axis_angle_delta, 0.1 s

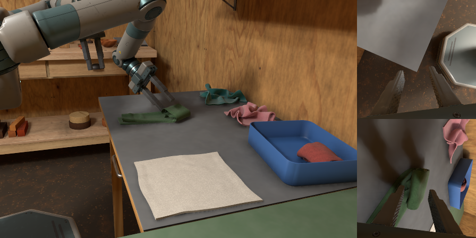R 604 -171 849, 37 -72 -59, 27 -53 81, 49. L 443 170 939, 9 -24 -97, -94 -34 0, 50. Base. Camera 76 -1135 1203, 48 80 -35, 86 -51 3

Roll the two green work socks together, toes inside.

right position: -0.5 1.0 1.2; rotation: 0.89 0.46 0.00 9.4; gripper: 5.8
left position: 0.0 0.0 0.0; rotation: 0.90 -0.44 -0.03 0.1
base: 0.0 0.0 0.0
